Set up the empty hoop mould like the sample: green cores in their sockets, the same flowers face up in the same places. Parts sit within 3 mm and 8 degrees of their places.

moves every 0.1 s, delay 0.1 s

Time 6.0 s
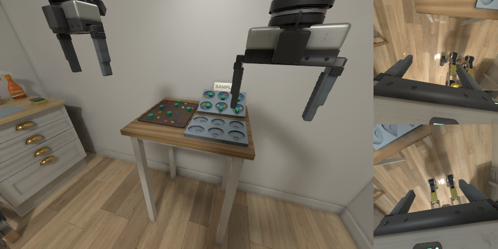C529 R537527310500600500590500456110e578486252 L440515342500600500590500456110e409480280

hold
R500498500 L500498500
R500492500e500492500 L500492500e500492500
R500484500e500483500 L500484500e500483500
R500477500e500478500 L500477500e500478500
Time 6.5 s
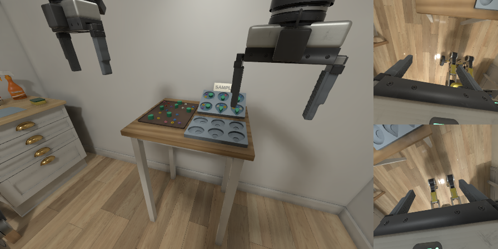C529 R537527310500600500590500456110e578487252 L440515342500600500590500456110e409481280

R500473500e498477500 L500473500e502477500
R500476500e499478500 L500476500e501478500
R500479500e500479500 L500479500e500479500
R500480500e500480500 L500480500e500479500
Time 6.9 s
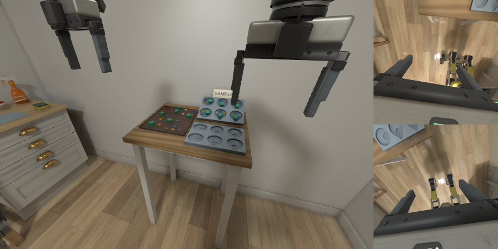C529 R537526310500600500590500456110e577487252 L440514342500600500590500456110e410481280

R500480500e500480500 L500479500e500480500
R500480500e500480500 L500480500e500480500
R500481500e501480500 L500482500e499480500
R500485500e502481500 L500486500e497481500
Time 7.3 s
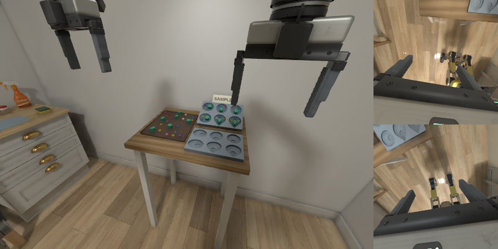C529 R537526310500600500590500456110e577487252 L440514342500600500590500456110e410481280

R500493500e502488500 L500493500e497488500
hold
hold
hold
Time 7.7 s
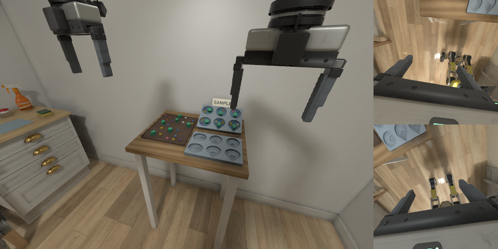C529 R537528310500600500590500456110e578486252 L440516342500600500590500456110e409481280

hold
L500499500
B500500504
B500500513
B500500524
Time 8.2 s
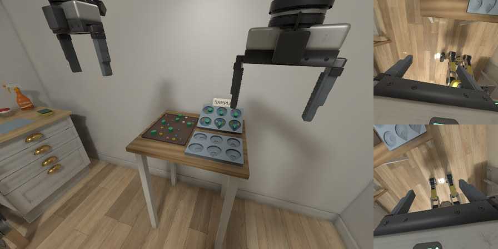C529 R537527310500600500590500456110e578486252 L440515342500600500590500456110e409480281

L499500500 B500500535
L499500500 B500500544
R499500500 B500500553
L499500499 B500500561
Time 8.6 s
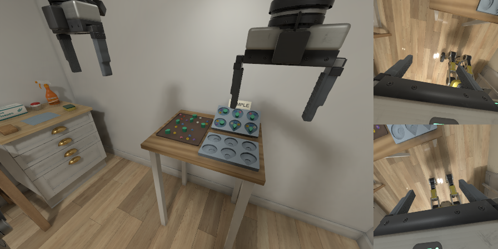C529 R537527310500600500590500456110e578486251 L439515342500600500590500456110e410481282

B500500568
L499500500 B500500573
B500500576
B500500578
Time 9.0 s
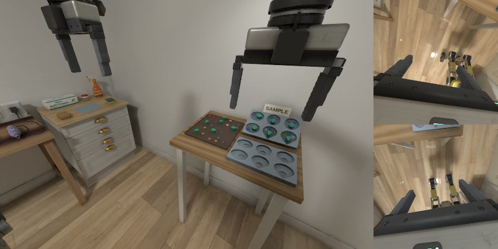C529 R536527310500600500590500456110e579486250 L439515342500600500590500456110e410481282

B500500580
B500500579
B500500576
B500500572
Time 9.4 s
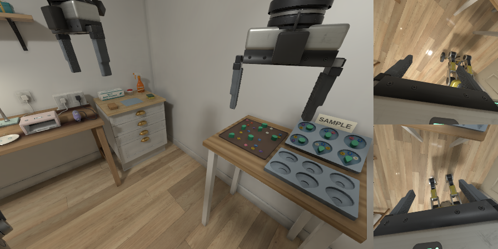C529 R536527310500600500590500456110e579486250 L439515342500600500590500456110e410481282

R500500500 B500500568
B500500561
B500500553
B500500544
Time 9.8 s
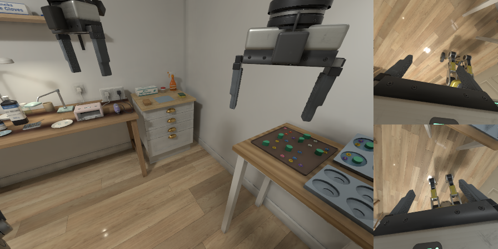C529 R536527310500600500590500456110e578486251 L439515342500600500590500456110e410481282

B500500535
R501500500 L501500500 B500500524
B500500513
L502500500 B502500504
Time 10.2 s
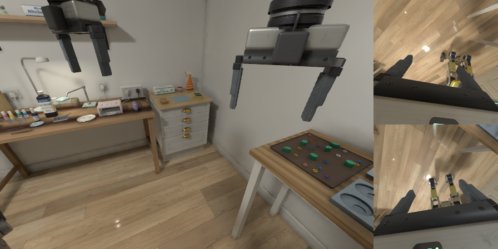C529 R537527310500600500590500456110e578486252 L439515342500600500590500456110e409481280

R501500500 B510500500
B521500499
B533500500
B543500501
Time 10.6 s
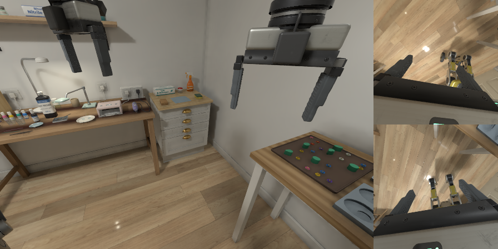C529 R537527310500600500590500456110e577486251 L440515342500600500590500456110e408481279

B552500501
L500500501 B559500500
B563500500
B565500501
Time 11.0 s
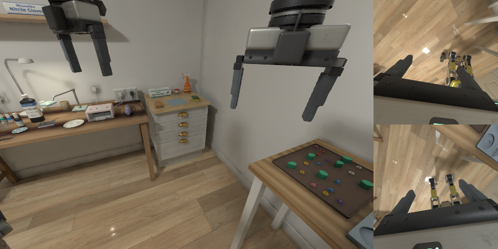C529 R537527310500600500590500456110e576486249 L440515342500600500590500456110e407481277

B565500501
B563500500
B559500500
B553500500
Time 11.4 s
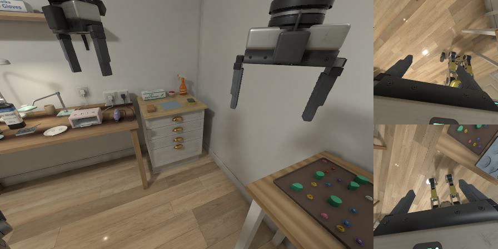C529 R537527310500600500590500456110e576486249 L440515342500600500590500456110e407481277

B544500501
B534500501
B523500500
B512500500
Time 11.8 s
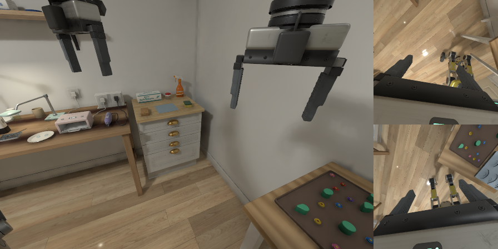C529 R537528310500600500590500456110e577486251 L440515342500600500590500456110e408480279

B503500498
B500500492
B500500483
B501500474
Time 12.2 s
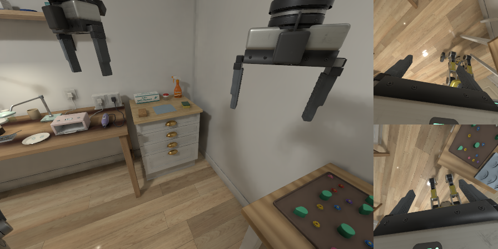C529 R537527310500600500590500456110e578486253 L440515342500600500590500456110e409481280

R501500500 L501500501 B502500467
L501500500 B502500459
B503500452
R501500500 L501500500 B503500445
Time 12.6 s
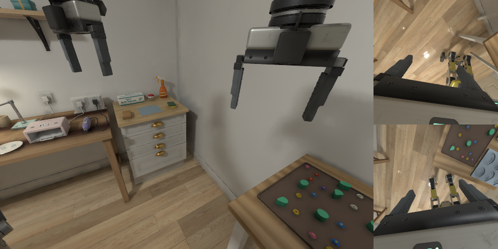C529 R537527310500600500590500456110e577486254 L440515342500600500590500456110e408480278

L501500501 B503500439
B503500434
B503500429
B503500425
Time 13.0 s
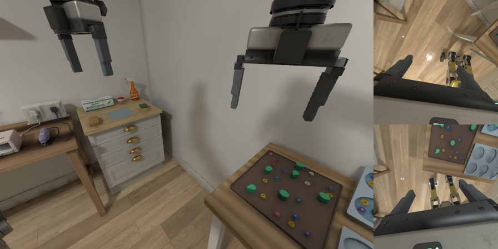C529 R537527310500600500590500456110e577486254 L440515343500600500590500456110e408480278

B504500422
B504499419
R501500500 B504499418
B504500417
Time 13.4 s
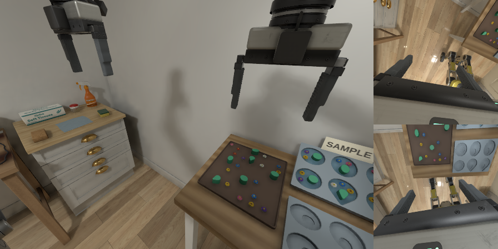C529 R537527310500600500590500456110e577486255 L440515343500600500590500456110e407480277

B504500417
L500500500 B503500418
B503500421
B504500424
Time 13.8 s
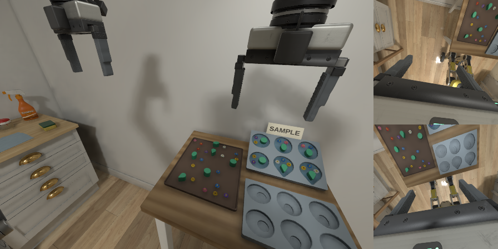C529 R537527310500600500590500456110e577486255 L440515342500600500590500456110e407480278

R499500500 B504499427
B503499431
B503500436
B502500442
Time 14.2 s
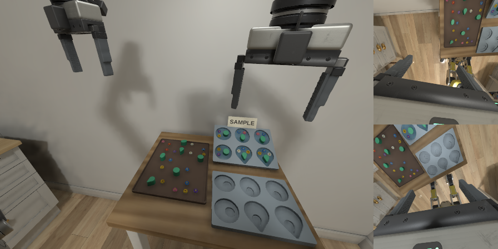C529 R537527310500600500590500456110e577486254 L440515342500600500590500456110e408480278

B502500449
L499500500 B502500456
B502500463
B501500471
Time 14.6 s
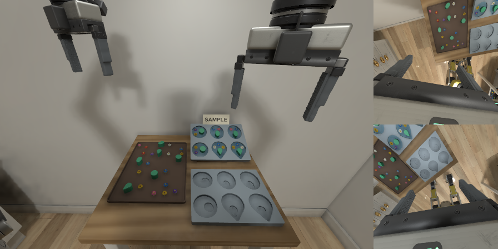C529 R537527310500600500590500456110e577486253 L440515343500600500590500456110e408480279

R499500500 B501500479
L499500499 B501500487
hold
hold
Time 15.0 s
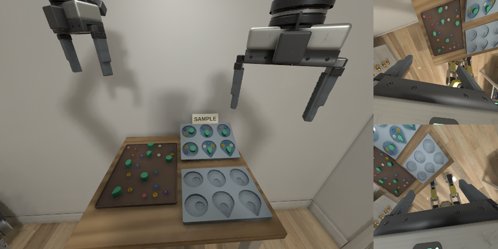C529 R537527310500600500590500456110e578486252 L440515342500600500590500456110e409480280

R499500500
hold
L500500500
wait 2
R507500493
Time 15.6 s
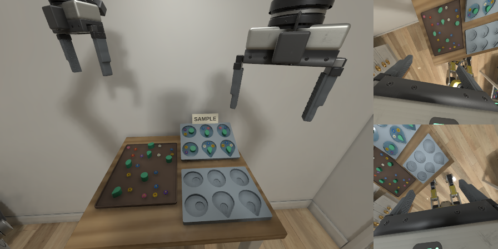C529 R537527310500600500590500456110e578486253 L440515342500600500590500456110e409481280

R514500484
R523499475
R528500469
R531500466e532500467
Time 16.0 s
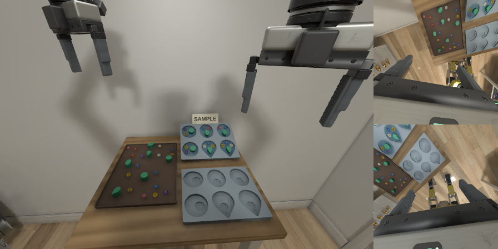C529 R542527304500600500590500456110e585486247 L440515342500600500590500456110e409481280

R531500465e529501466
R531499465e528504466
R530500467e526507467
R525500473
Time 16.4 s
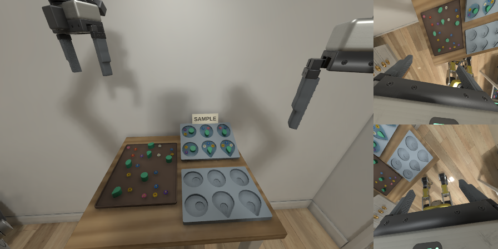C529 R556528289500600501590500456110e598487232 L440515342500600500590500456110e409481280

R518500480
R509500490
hold
hold
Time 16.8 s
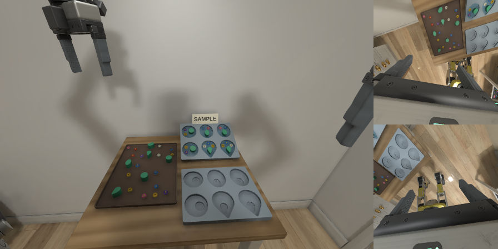C529 R564528280500600501590501456110e605490223 L440515342500600500590500456110e409481280

hold
hold
L499500500
L495500500500499499500
L489501501501497498500
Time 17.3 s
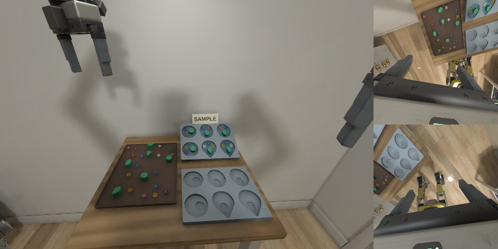C529 R564528280500600500590500456110e605490224 L440515342500600500590500456110e409481280

L483502501501495498500
L479504500501494497500e488507493
L475506500501493496500e486509491
L470508500501492496500e483512490
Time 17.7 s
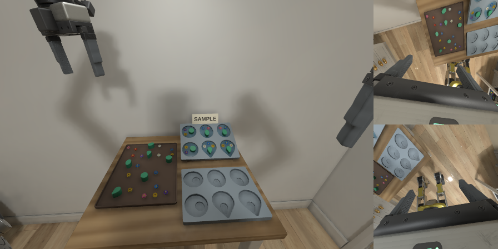C529 R564528280500600500590500456110e605490224 L433516343503600501592497462110e405483278

R500499500 L467512499501491495500e480515490
L466516499500490494500
L465520499500490494500
L466525499499491493500
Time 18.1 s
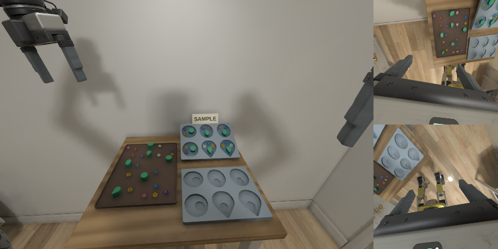C529 R564527280500600500590500456110e605490224 L419521342511599503596490474110e396490274

L469530499498491492500
L473535499498492492500
L479539500497493492500e482532498
L485543502496495493500e484536503
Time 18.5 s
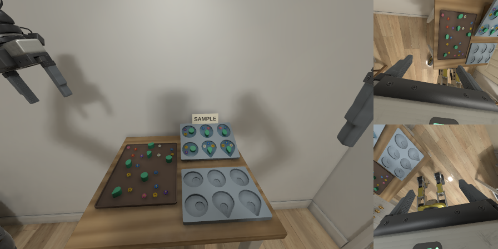C529 R564527280500600500590500456110e605490223 L406534342523597504597478488110e387502271

L492545505496496493500e487537507
L500546507496498493500e491536510
L508545509495500494500e495535514
L516543511495502496500e499532520
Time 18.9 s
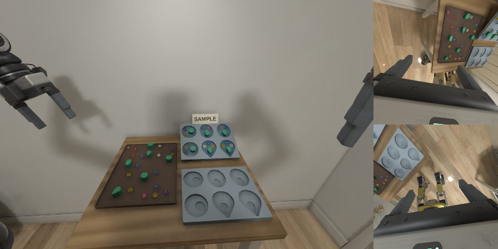C529 R564527280500600500590500456110e605490224 L402553344534594500594466495110e381518274

L522540512496504497500e502529522
L527536513497506498500e505526524
L531531515498507500500e508522526
L534525516498508501500e512517527
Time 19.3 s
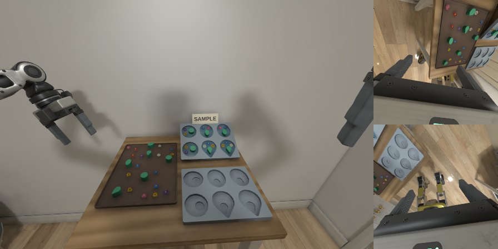C529 R564527280500600500590500456110e605490224 L411571349538592492592461492110e382531283

L535519516499508503500e514514528
Re500500500 L534514515501509504500e515508527
L533509515502509505500e516503525
Re499499500 L534504517504510507500e519497527
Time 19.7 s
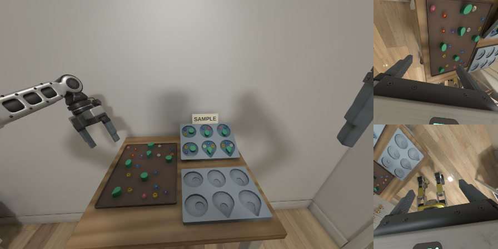C529 R564527280500600500590500456110e605490223 L425580355534593485592464482110e387537294

L530501516504509508500e519494524
Re499499500 L523497514505507508500e516491519
L520495513505506508500e516490517
L517493513505506508500e515488514
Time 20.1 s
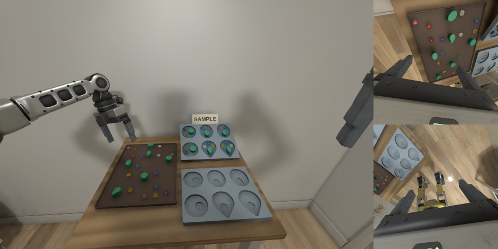C529 R564528280500600500590500456110e605490223 L438581362521597487592476468110e395535304

L514492512505505508500e513487511
L511490511506504508500e512488510
L508491509505504507500e510488507
L506492507504503506500e508489505
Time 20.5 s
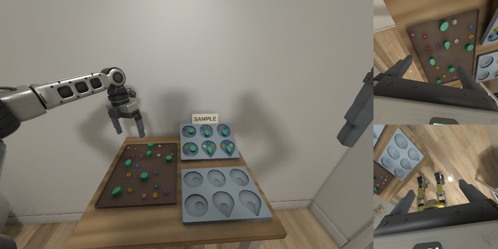C529 R564527280500600500590500456110e605489223 L444577367508599494591490460110e401530310

L504492506504502504500e506491504
L503494505503501503500e505493503
L502496503502501502500e504496503
R500500500 Le501498500
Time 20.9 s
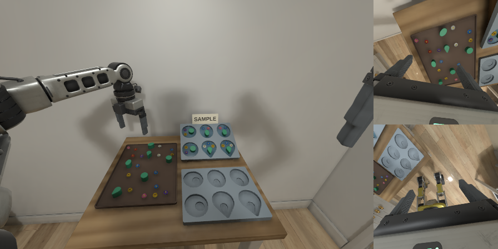C529 R564528280500600500590500456110e605489223 L446574370501600499590499456110e404525312

hold
hold
hold
hold
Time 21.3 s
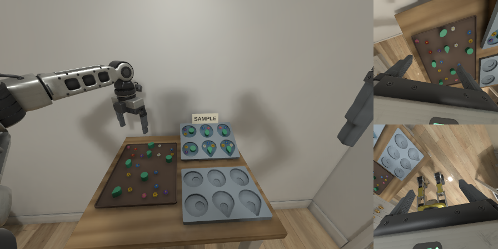C529 R564527280500600500590500456110e605489223 L446573370500600500590500456110e404524312

L500507500500500501460
L500515500499500501460
L499526501499500500460
L499534501500500500460
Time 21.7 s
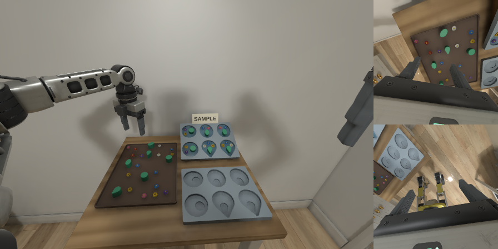C529 R564527280500600500590500456110e605489223 L446577370500600500590500456065e404525312

L499532500500500500460
L500523499500500500487
L500512500
hold
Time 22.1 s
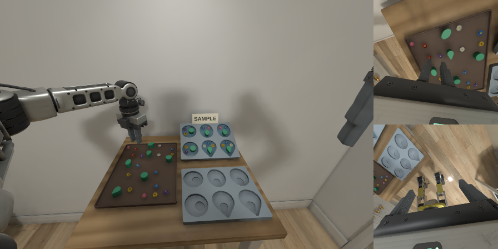C529 R564527280500600500590500456110e605489223 L446589370499600499590500456023e404529312

L500500500
hold
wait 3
L501501500500507500500
L503504499500515500500
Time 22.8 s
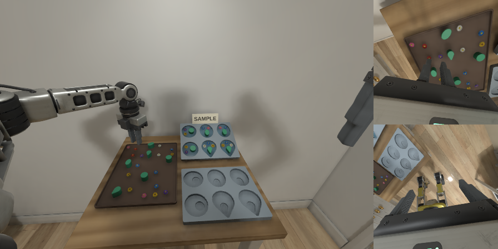C529 R564527280500600500590500456110e605489223 L446590370500600500589500455023e404529312

L506509498500523500500
L507513497500529500500e502501502
L508516496500531500500e502502502
L508517496500530500500e502501501
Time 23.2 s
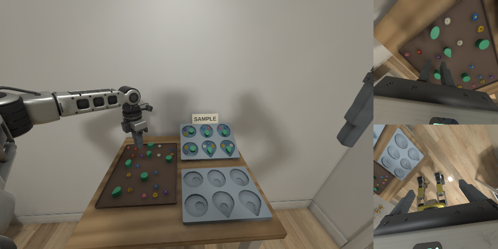C529 R564528280500600500590500456110e605490223 L449595369499600500567500425023e405531313

L506514497500522499500
L504509498500513499500
L502504499500506500500
L501502500
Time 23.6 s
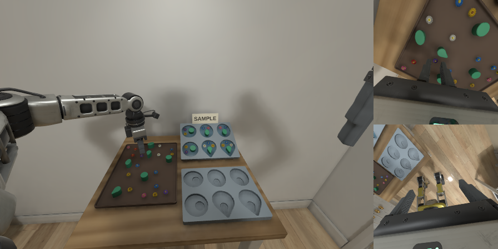C529 R564527280500600500590500456110e605489223 L451599368500600500543500410023e406531314

hold
hold
hold
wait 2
L499505500
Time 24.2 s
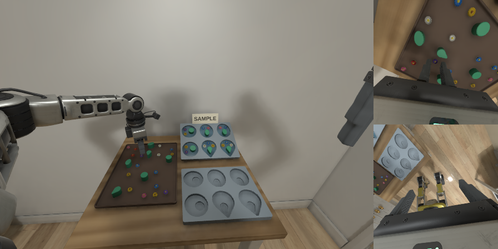C529 R564527280500600500590500456110e605489223 L451599368500600500542500409023e406531314

L499511500
L500514500
L501512500
L500509500
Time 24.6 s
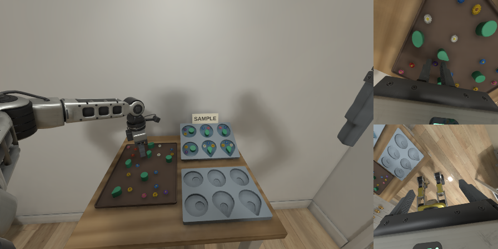C529 R564527280500600500590500456110e605489223 L451604368500600500542500409023e406532314

L499506500
hold
hold
hold
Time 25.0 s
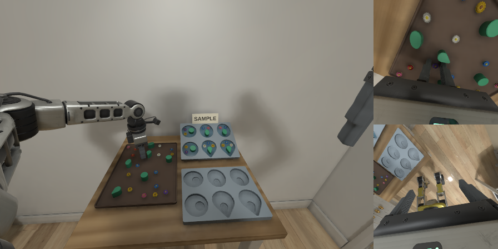C529 R564527280500600500590500456110e605489223 L451606368500600500542500409023e406533314

L500500500500500500490
hold
hold
hold
L500497500
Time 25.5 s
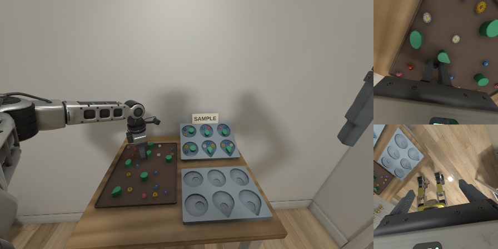C529 R564527280500600500590500456110e605489223 L451606368500600500542500409014e406533314

L500492500
L501487496500503500500
L503483489500508500500
L509482478500514500500
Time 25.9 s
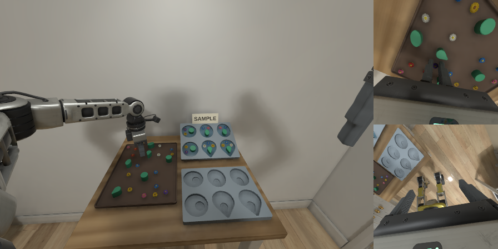C529 R564527280500600500590500456110e605489223 L451602367500600500539500408014e406532314

L517483465500519500500
L525486458500522500500
L531490458500522500500e498494498
L538493462500523500500
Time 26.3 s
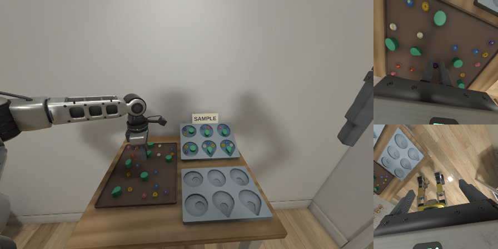C529 R564527280500600500590500456110e605489223 L459595352500600500512500401014e401531310

L544495467499523500500
L548498474499523500500
L552500482499523500500
L553504489499523500500e544493524
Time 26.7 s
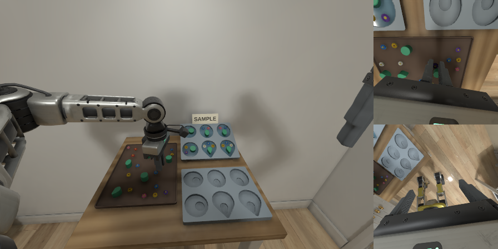C529 R564528280500600500590500456110e605489223 L479594339500600500477500403014e409529316

L552506497500522499500e547494521
L543508501500519499500
L529510503500513500500
L515509503500506500500
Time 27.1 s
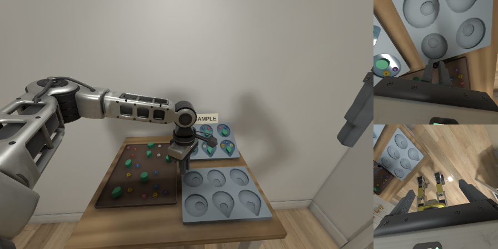C529 R564527280500600500590500456110e605489223 L499597337500600499449499414014e428527325

L506505502500502499500
hold
hold
hold
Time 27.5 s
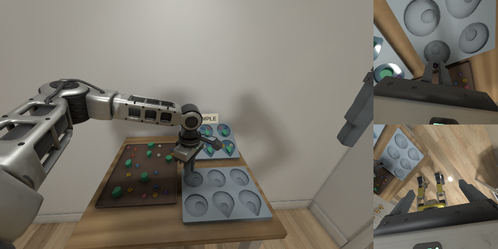C529 R564527280500600500590500456110e605489223 L501599338500600499446500416014e432528326

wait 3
L500506500
L500512500
L500515500
L500514500
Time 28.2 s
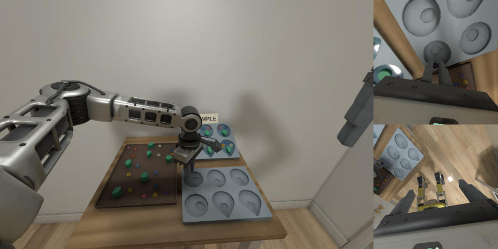C529 R564527280500600500590500456110e605489223 L501601338500600500446500416014e432529326

L500510500
L500506500
hold
hold
